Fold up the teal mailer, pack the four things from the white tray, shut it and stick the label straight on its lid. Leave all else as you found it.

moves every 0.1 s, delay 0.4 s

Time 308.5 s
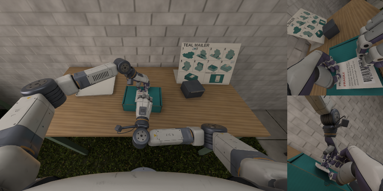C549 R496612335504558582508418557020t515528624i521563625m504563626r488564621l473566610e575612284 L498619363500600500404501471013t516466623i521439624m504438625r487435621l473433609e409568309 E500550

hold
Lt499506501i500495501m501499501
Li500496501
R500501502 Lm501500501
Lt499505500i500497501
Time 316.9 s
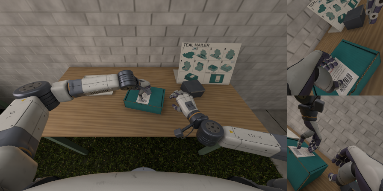C550 R538606328481574564479433571030t515525624i521569626m504569626r488570622l472572610e632576255 L500617350502600504442504419043t515483624i521424626m504424625r487424621l473421609e404568305 E500550

L500497500t501499500
L498487501t501499500i500501500r500502500l500502500
R500500501 L486471505t501494499i500503499m500501500e487480498
L472461508500502500500t501490499i500506499m500502500r500501500
L456468512501504499500t500498500i500502500m499500500
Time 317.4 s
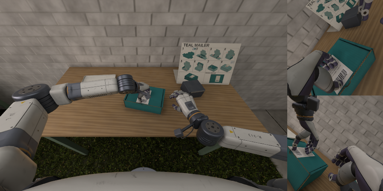C549 R538605329481574564479433571030t515525624i521569626m504569626r488570622l472572610e632576256 L499620347503600504442504419044t514483624i521424626m504424625r487424621l473421609e403570305 E500550

L446483516501506499500t500503501i500499501m500501501
L441492519501507499500t499505501
L441493520501508499500m500501500
L442494518501508499500
L441493518501507499500
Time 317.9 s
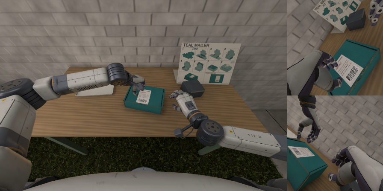C550 R538606329481574564479433571030t515525624i521569626m504569626r488570622l472572610e632576255 L489607350503600504440505420034t516476623i521428625m504425625r487425621l473423609e394562301 E500550

L442493518501507499500e480493477
L445493518501507499500e485493482
L464496512501505500500e492496490
Le497499496
L500500500
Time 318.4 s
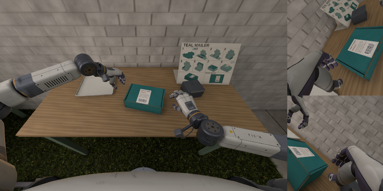C550 R538606329481574564479433571030t515525624i521569626m504569626r488570622l472572610e632576255 L459603359505600505430507429039t515480624i521426626m504426625r487425621l473423609e377559286 E500550

hold
hold
hold
hold
hold
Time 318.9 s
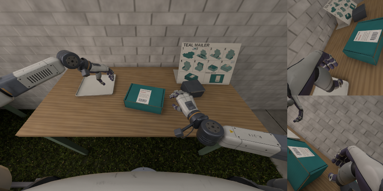C550 R538605329481574564479433571030t515525624i521569626m504569626r488570622l472572610e632576255 L444601364507600506426509434039t515480624i521426626m504426625r487425621l473423609e373557281 E500550

hold
hold
hold
hold
hold
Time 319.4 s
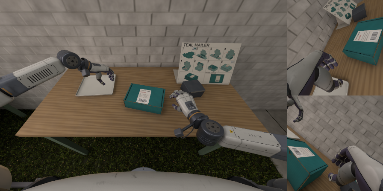C550 R538605329481574564479433571030t515525624i521569626m504569626r488570622l472572610e632576255 L444601364506600506426509434039t515480624i521426626m504426625r487425621l473423609e373557281 E500550

hold
hold
hold
hold
hold
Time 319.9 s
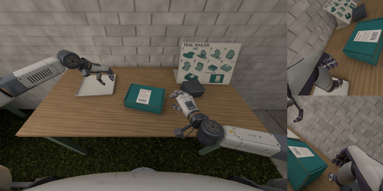C550 R538605329481574564479433571030t515525624i521569626m504569626r488570622l472572610e632576255 L444601364506600506426509434039t515480624i521426626m504426625r487425621l473423609e373557281 E500550

done
